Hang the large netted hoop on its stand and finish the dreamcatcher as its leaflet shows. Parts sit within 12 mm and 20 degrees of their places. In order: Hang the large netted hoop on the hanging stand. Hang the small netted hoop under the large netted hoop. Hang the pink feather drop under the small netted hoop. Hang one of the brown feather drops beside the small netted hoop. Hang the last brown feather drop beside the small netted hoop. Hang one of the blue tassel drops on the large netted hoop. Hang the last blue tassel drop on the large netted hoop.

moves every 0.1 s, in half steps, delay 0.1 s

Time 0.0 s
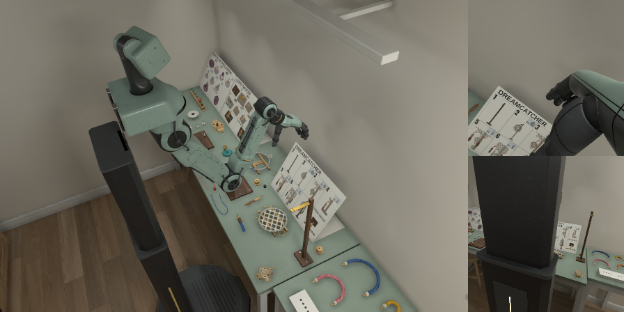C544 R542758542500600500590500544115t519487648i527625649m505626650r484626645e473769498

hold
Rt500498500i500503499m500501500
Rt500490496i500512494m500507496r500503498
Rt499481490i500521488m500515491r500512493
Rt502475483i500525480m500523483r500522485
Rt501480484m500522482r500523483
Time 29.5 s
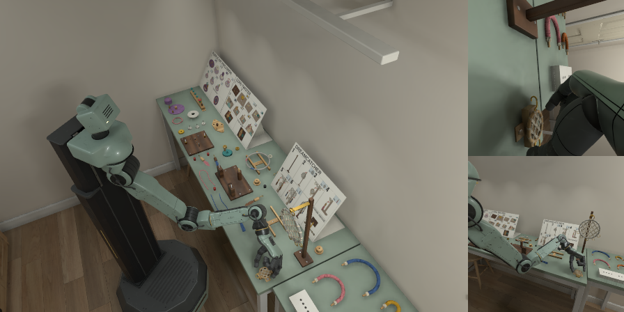C544 R509866441463577448582500442048t520510649i520602650m507553590r486549580e421839496

R499516498500500500500
hold
hold
hold
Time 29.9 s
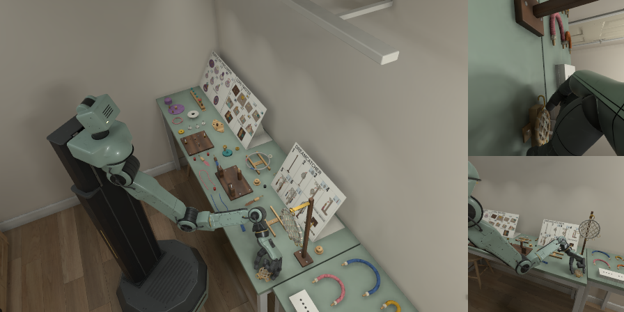C544 R509868441463577448582500442048t520510649i520602650m507553590r486549580e420840496

hold
R500498500t500502500i500499500
R501498502t500505500i500495500
R501498502t500508500i500492500
Rt500510500i500490500
Rt499500500i500499500
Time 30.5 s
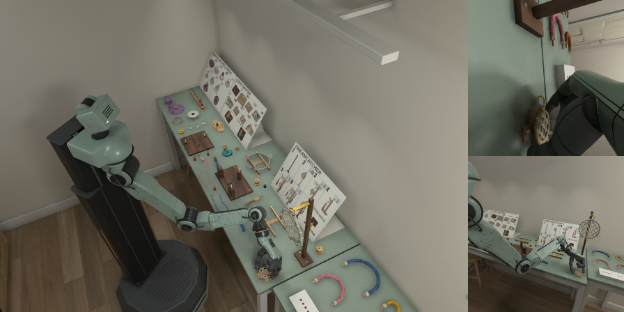C544 R509868441463577448582500442039t520516649i520595650m507553590r486549580e421839496

Rt500503500i500496500m501500498r500500498
Rt500503500i500496500m501500496r500500496
hold
Rt500505499i500496499m500500496r500500497
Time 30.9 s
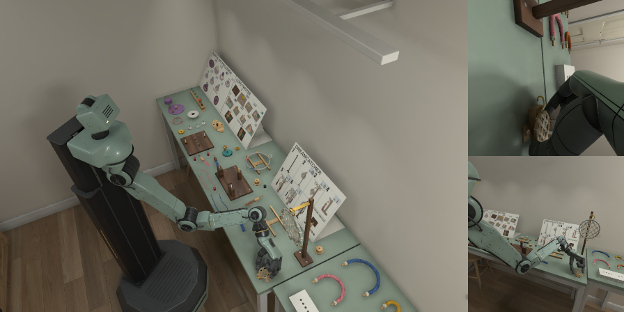C544 R509868441463577448582500442033t519520649i520591650m508553587r486549577e421839496

Ri500496499r500501497
Rm500500498
hold
Ri501496500m500500499
R500498500
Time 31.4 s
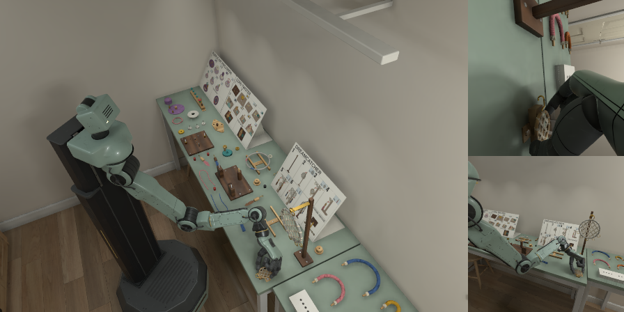C544 R509868441463577448582500442032t519520648i519591650m508553583r486550573e421839496

R500492500
R500482500
R500470500
R500456500502500499500
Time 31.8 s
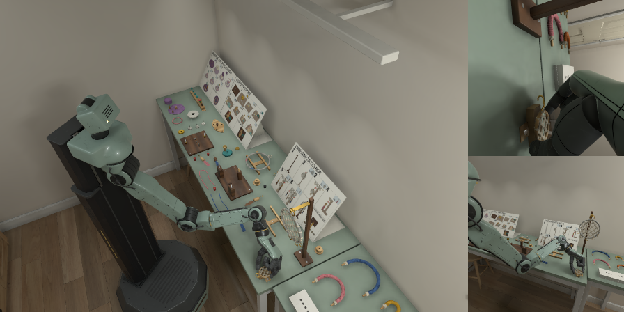C544 R509866441462577448582501442032t519520648i520591650m508553583r486550573e421839496

R502438496503500490500
R505426494506498478500
R505434494513496463500
R504452492516494454500
